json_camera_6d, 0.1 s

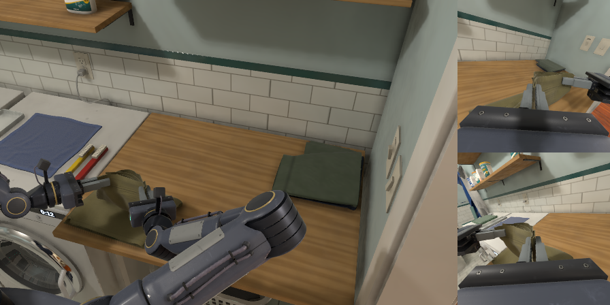R -228 105 1059, -38 -45 81, 92 -12 36, 7. L -347 80 1089, 84 -20 50, 54 42 -73, 6. Base. Camera 927, -1 -77 -64
{"right": {"position": [-0.228, 0.105, 1.059], "rotation": [0.066, -0.884, -0.462, 0.924, -0.120, 0.362], "gripper": 0.007}, "left": {"position": [-0.347, 0.080, 1.089], "rotation": [0.061, -0.885, -0.462, 0.539, 0.419, -0.731], "gripper": 0.006}, "base": [0.000, 0.000, 0.000]}

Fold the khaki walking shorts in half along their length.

{"right": {"position": [-0.232, 0.123, 1.058], "rotation": [0.043, -0.863, -0.503, 0.920, -0.162, 0.357], "gripper": 0.005}, "left": {"position": [-0.352, 0.098, 1.089], "rotation": [0.045, -0.862, -0.505, 0.523, 0.451, -0.723], "gripper": 0.007}, "base": [0.000, 0.000, 0.000]}
